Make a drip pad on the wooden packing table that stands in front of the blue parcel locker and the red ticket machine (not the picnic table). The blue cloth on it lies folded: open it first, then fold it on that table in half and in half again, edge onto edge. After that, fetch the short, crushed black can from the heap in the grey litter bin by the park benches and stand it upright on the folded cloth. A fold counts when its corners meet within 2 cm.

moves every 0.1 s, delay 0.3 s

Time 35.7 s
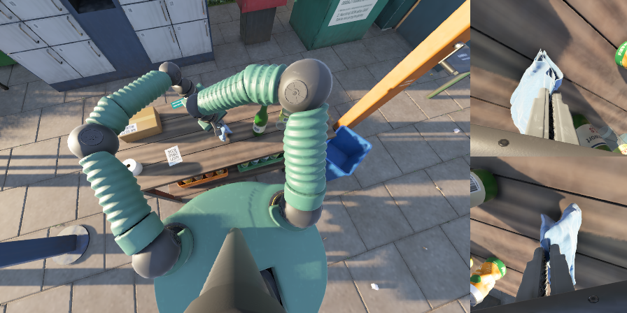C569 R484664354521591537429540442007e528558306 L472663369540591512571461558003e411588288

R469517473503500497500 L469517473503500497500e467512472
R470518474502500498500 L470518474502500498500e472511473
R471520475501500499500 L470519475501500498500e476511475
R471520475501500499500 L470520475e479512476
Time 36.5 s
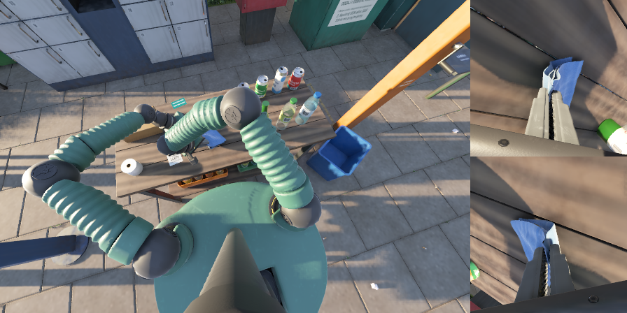C569 R463680336531584545434553446007e503574306 L450680351550584521566447554003e389595268

R491508491e493515502 L491507491
hold
hold
hold
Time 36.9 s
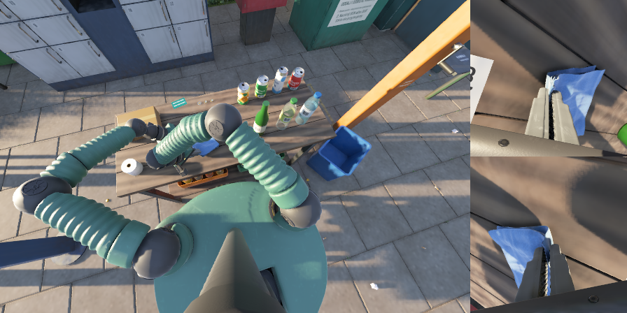C569 R453688327531584545435553446007e495585305 L440688343551583521565447554003e384599260

hold
L501499499
R501499500500500500510 L501499499500500500513
R500499500
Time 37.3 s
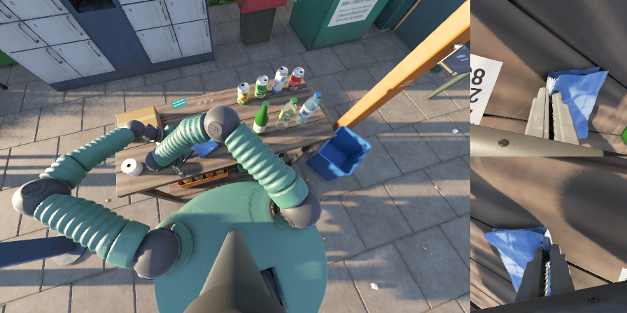C569 R452689326531584545434553446007e494586305 L439689342550584521566447554003e383600259

R499496499500500502511 L500496499500500501519
R493484493495500508500 L493484494495500508500
R488470489489500515500 L488471489489500515500
R493459492484500519500 L492461490484499519500
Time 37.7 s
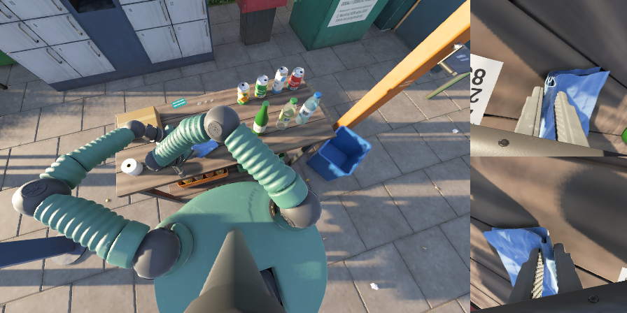C569 R451689326531584545434553446023e494586305 L439689342550584521566447554023e383600259

R504454497483500520500e560463518 L497457494482495520500
R518451502487502515500e560465510 L497459493486485514500
R530449505493504508500e552467499 L494463490491476507500
R534448504496505503500e546469490 L490466485494470503500
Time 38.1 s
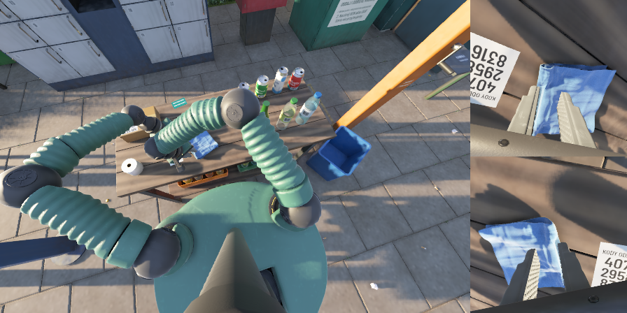C569 R448677324512595530426529439026e506575309 L435678339532594507573471562025e391585264

R535447503497505501500e543472485 L488467484496468501500
R537448504497505500500e541475481 L488469484496468501500
R539448506497505500500e539477479 L489469485496469501500
R540450506496505500500 L491469486496469501500
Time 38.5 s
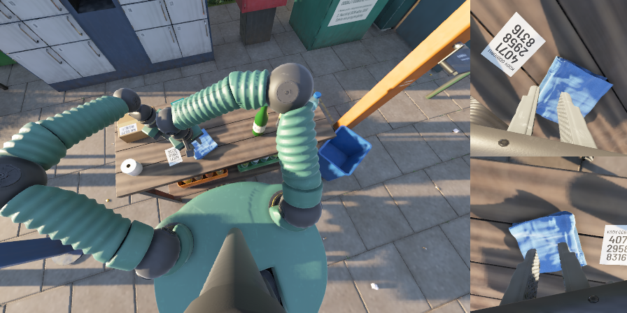C569 R459656325502598520420513441026e528560308 L431663334521598503548487587025e400569262

R542454506496505500500 L491470485496468500500
R549467507497506500500e537487476 L489475484496468500500
R557481508497506500500e541493479 L487481482496468501500
R562491510496506500500e543498482 L486484482496469501500
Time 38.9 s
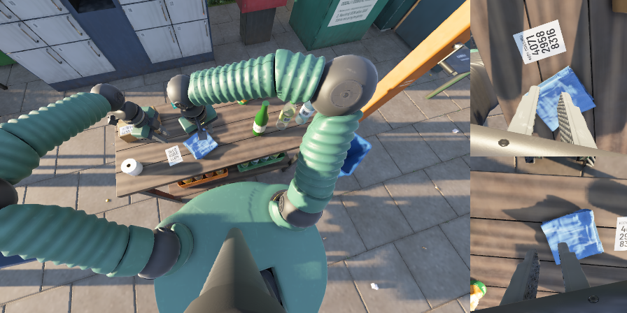C569 R474635328502599516416510446026e545550299 L426650328517598507504492600025e407556251

R564494510496506500500e544502484 L487485482496469501500
R565495510496507501500e544507486 L487485481496468501500
R565495509496507501500e543510487 L487485480496468501500
R564495509496507500500e539512487 L486484480496468501500
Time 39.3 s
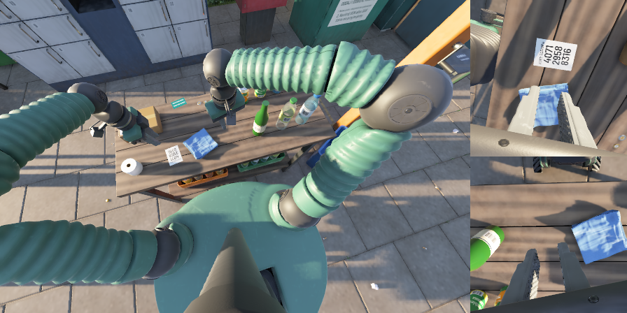C569 R500628333502599511411507454026e567546288 L419642320512599510453497588025e419546241

R563495509496507500500 L486484480496469501500
R563495510496507500500 L486485480496469501500
R562495509496506501500 L486485480496468501500
R554495508497505500500 L486485480496468501500
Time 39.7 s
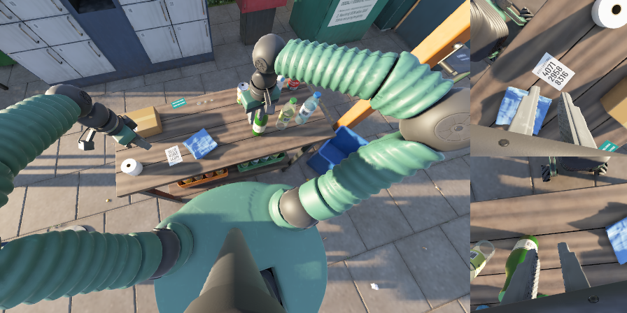C569 R523627337501600506408503462026e580550284 L414637313507599509422500562025e428541237

R542496506498504500500 L485485480496468500500
R524497503 L485486480496469500500
R508498500499501499500 L485486480496469501500
L487487482496473501500
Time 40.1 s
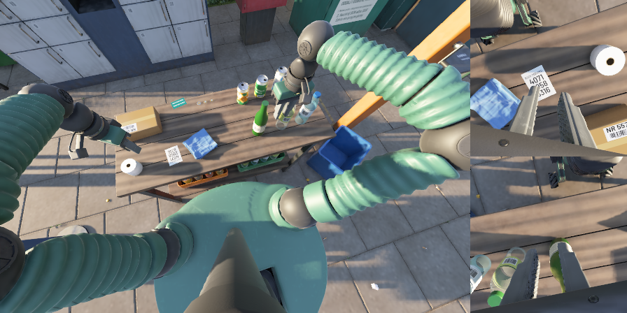C569 R546625341499600501405499469026e592555278 L408631305502600506402501520025e440538236

L489490485497479501500
L494494491499488500500
L498497496
L500499498500499500500
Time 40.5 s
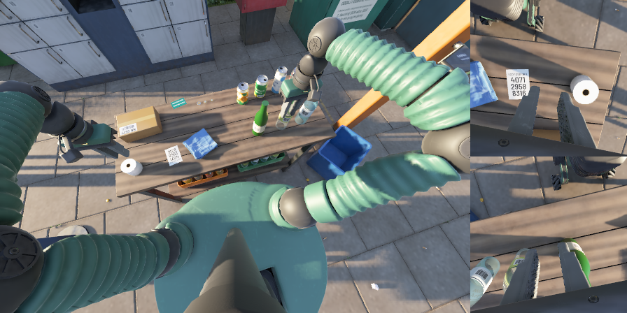C569 R550625342500600500404499471026e593556277 L402625297500600501403500475025e446537235

hold
L500499499
hold
L499499499
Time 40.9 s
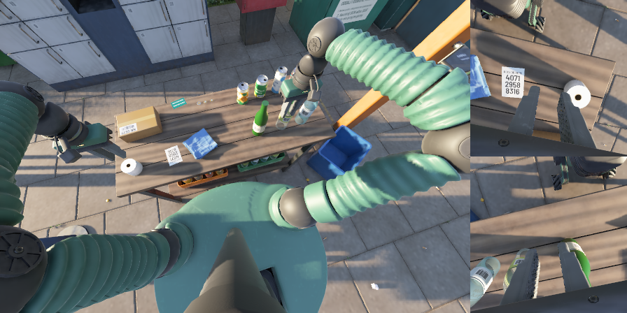C569 R550625342500600500404500471026e593556277 L402625296500600501404500471025e447537235

hold
hold
R499498499
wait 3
L508511507500508500505
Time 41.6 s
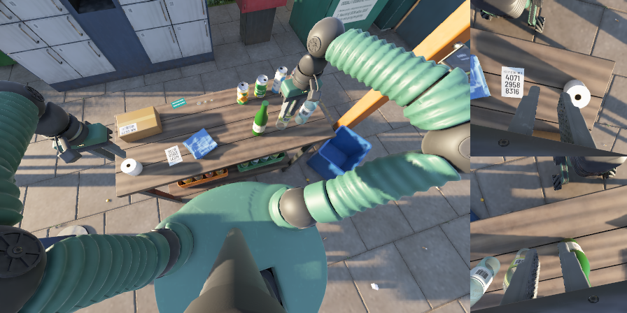C569 R550625342500600500404500471026e593556277 L402625297500600501404500471025e447537235

L518524515500516500512
L526534522500522500500e468505505
L530539527500525500507e459509511
L533541529500527500500e456514519
L534543529501527500507
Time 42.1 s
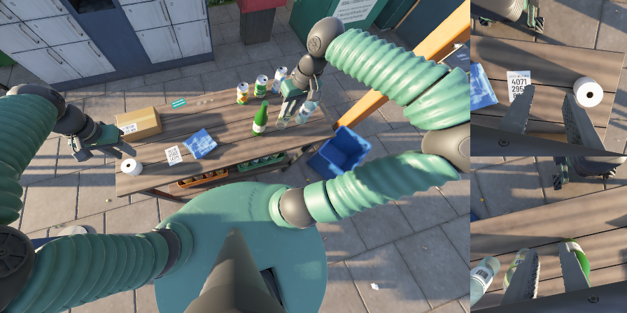C569 R550625342500600500404500471026e593556277 L406632301500600500401500485037e443538236

L533543529501527500500
L534542529501527500507
L534542529501527500500
L533542529501527500506
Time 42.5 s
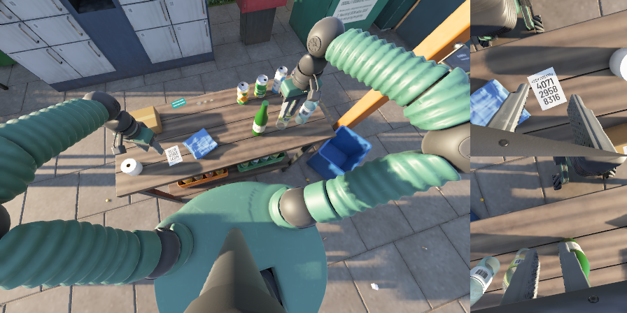C569 R550625342500600500404500471026e593555277 L420650313500600500403500524052e426543243

L533543529501528500500
L531542527501526500500
L523539520501519500500
L513535511501511500500e499526527
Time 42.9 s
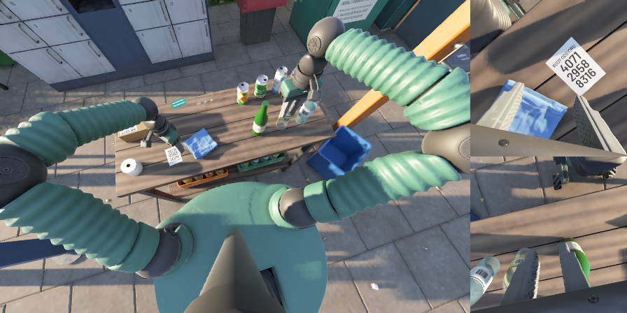C569 R550625342500600500404500471026e593555276 L436670327500600499423501564065e415558266

L505528504501505500500e498519517
L500522501501502500503e499513511
L498516499e500509508
Re502502502 L498511499e500507506
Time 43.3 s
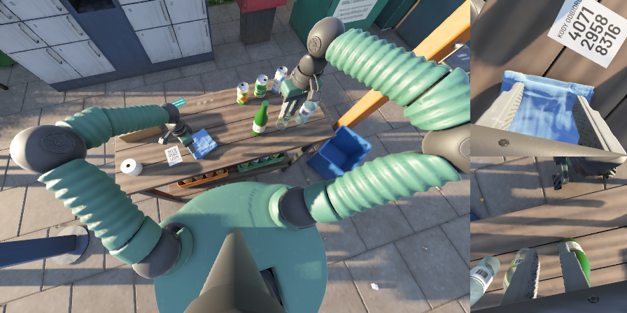C569 R550625341500600500404500471026e593555276 L443686333501600499437501577065e415569279

L499508499e500505504
L499505498e500504503
L497501497501500501497e499501500
L496499496e498500498
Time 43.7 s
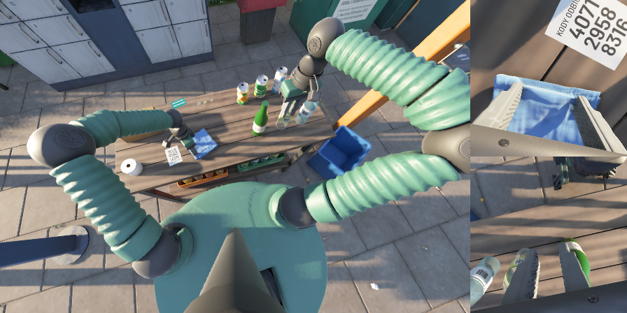C569 R550625341500600500404500471026e594556276 L443692333500600499437501578068e415572281

L496499496e498500498
L495499496e498499498
L495499496
L495498496
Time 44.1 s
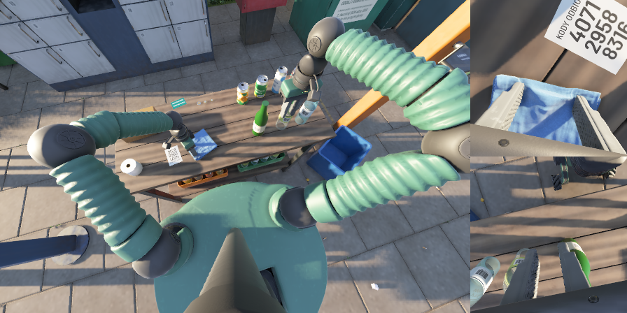C569 R550625341500600500404500471026e594556277 L442693333500600500437500578065e414572281

L497498497500500499503
hold
hold
L500499499500499500497
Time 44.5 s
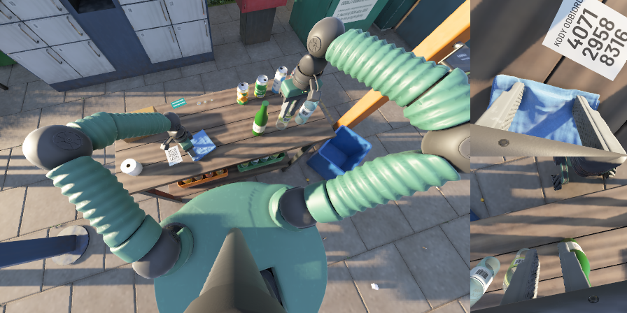C569 R550625341500600500404500471026e594556277 L440693331500600500437500578065e414572280

hold
L499499499500500500490
hold
L500499499500500500510
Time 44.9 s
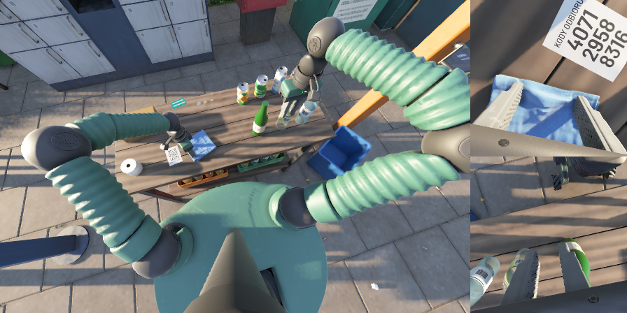C569 R550625341500600500404500471026e594556277 L440693331500600500437500577065e413572280

hold
hold
R487500501500494500540
R471501503500487501540
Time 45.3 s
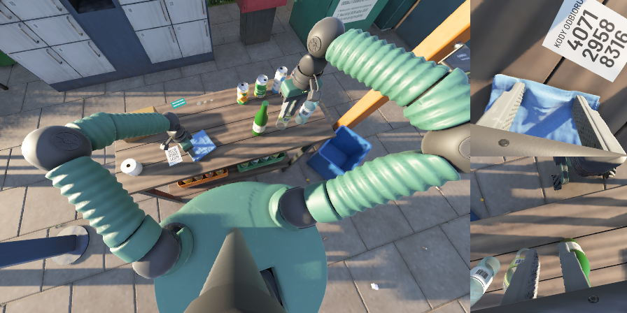C569 R550625341500600500404500471026e594556277 L440693331500600500437500577067e413572280

R453501507499479501540 L499499499
R440502509499473501533e478506544
R434502510499470501500e472509549
R433503510499470502500e467512548
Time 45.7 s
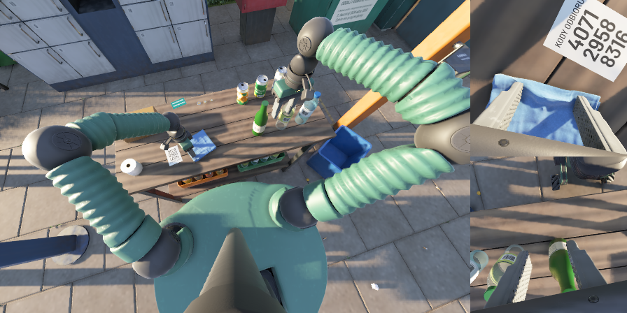C569 R542625343499600499409499459054e592556280 L440693332500600500437500577067e413572280

R434503509499470502500e462514546
R434503509499470502500e457517544
R434502510500470502500e452519541
R434503510500470502500e447522536
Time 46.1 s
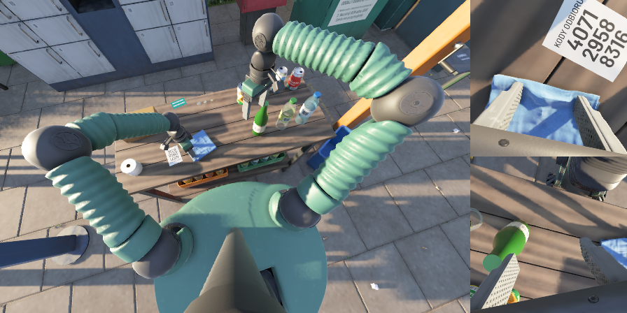C569 R515627347499600496434496425080e580559299 L440693331500600500437500577067e413572280

R437508509499470502500
R442516509499470502500
R452531508500470503500
R461545506500470503500
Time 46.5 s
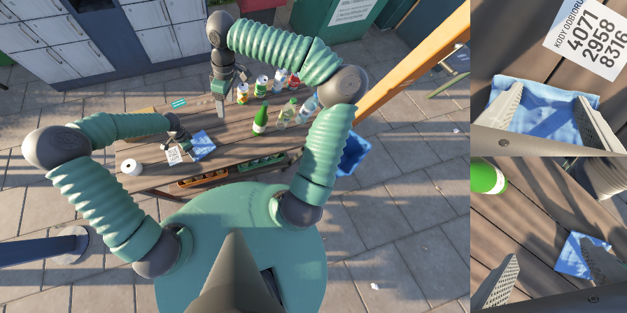C569 R488629351499600493472493404080e560567316 L440693331500600500437500577067e413572279

R467553506500470502500e470539516
R470556506500470502500e469541514
R469557505499471502500e467540508
R471558505499472502500e465540504
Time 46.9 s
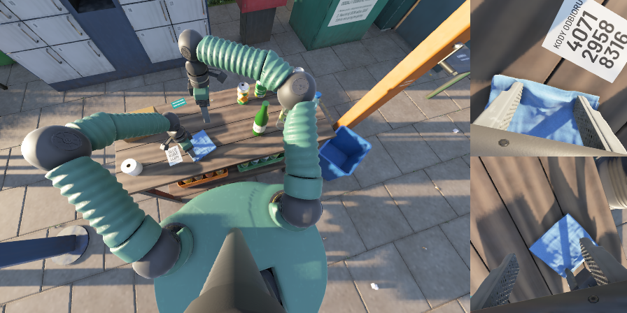C569 R467647354501600490521490403080e537583326 L440693331500600500437500577067e414571280

R476559504500477502500e471540502
R484559504500484502500
R493550503501491501500
R499537501501497501500
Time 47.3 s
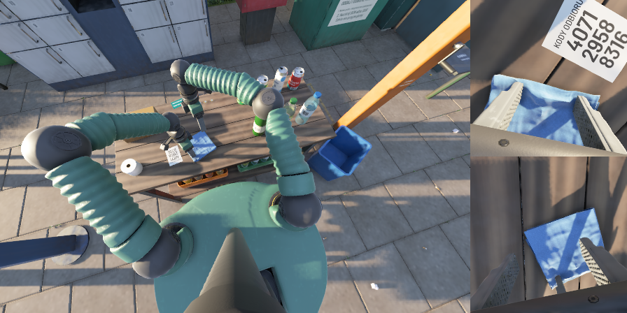C569 R455671356503599488557489419080e523599328 L440693331500600500437500577067e414571279

R502519500
hold
hold
hold
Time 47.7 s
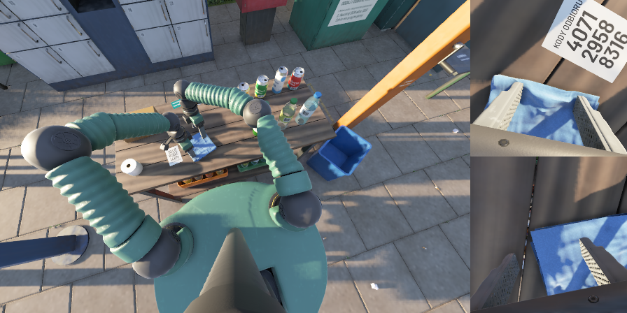C569 R453688356503599488563489423080e519607328 L440693331500600500437500577067e414571279

hold
hold
hold
R502498500
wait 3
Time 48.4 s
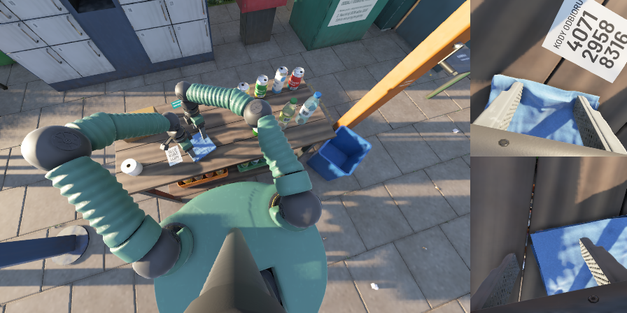C569 R453688357503599489563490423080e520608329 L440693331500600500437500577067e414572279

R506504494
R510509489
R510510490
R507506493
R505503495e505506502
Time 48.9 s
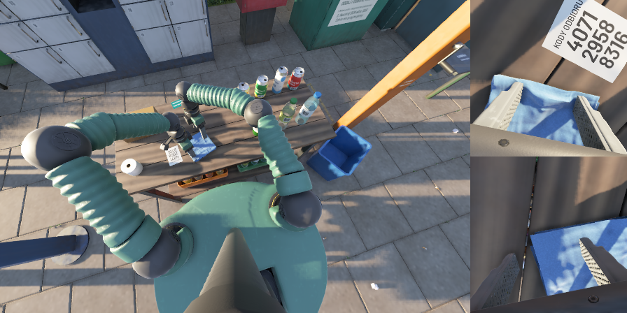C569 R455689356503599489563490423080e523608330 L440693331501600500437500577067e414572279

R503500496
R503499496
R503499495
R503499497
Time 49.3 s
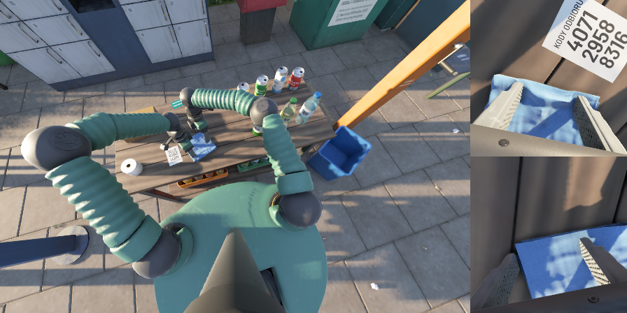C569 R457692353503599489563490423080e526608330 L440693331500600500437500577067e414571279

hold
hold
hold
R500499499
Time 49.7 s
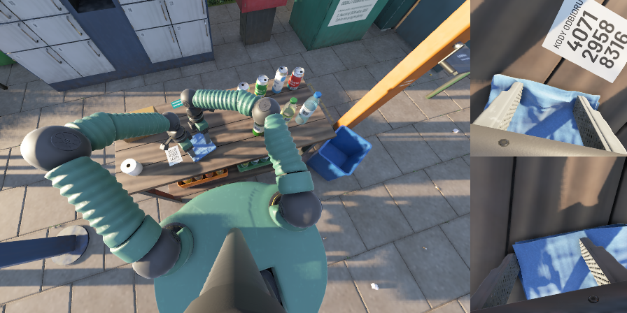C569 R458692352503599489563490423080e527608331 L440692331500600500437500577067e414571279

R500500499499499501500
R500501499
R501502499
R501503499
R501499499
